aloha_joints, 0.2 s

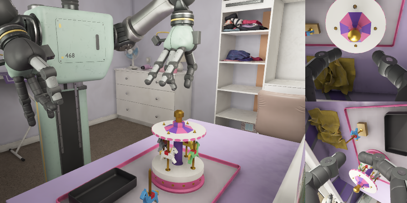R joints 81 75 -58 139 -80 -11 -30, 499 -265 267, 58 20 -79, -81 3 -59, 16, tips 0 -24 144, 23 101 130, 0 10 143, -23 101 130. L joints 118 12 -104 79 -84 27 68, 579 43 284, 3 -4 -100, -4 100 -4, 43, tips 0 32 145, 23 -102 130, 0 -28 147, -23 -102 130. Torso joints 654. Camera 950 -429 373, -69 68 -23, 70 71 0
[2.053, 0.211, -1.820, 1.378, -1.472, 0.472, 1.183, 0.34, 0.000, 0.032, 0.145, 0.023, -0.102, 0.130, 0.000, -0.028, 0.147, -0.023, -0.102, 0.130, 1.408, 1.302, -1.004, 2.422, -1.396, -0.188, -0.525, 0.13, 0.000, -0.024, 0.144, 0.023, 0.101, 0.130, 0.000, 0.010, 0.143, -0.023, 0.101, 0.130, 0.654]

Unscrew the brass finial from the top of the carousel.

[2.086, 0.137, -1.899, 1.306, -1.471, 0.544, 1.061, 0.33, 0.000, 0.030, 0.145, 0.023, -0.103, 0.129, 0.000, -0.029, 0.147, -0.023, -0.103, 0.129, 1.634, 1.221, -1.286, 2.416, -1.382, -0.269, -0.855, 0.17, 0.000, -0.023, 0.145, 0.023, 0.103, 0.130, 0.000, 0.018, 0.145, -0.023, 0.103, 0.130, 0.655]
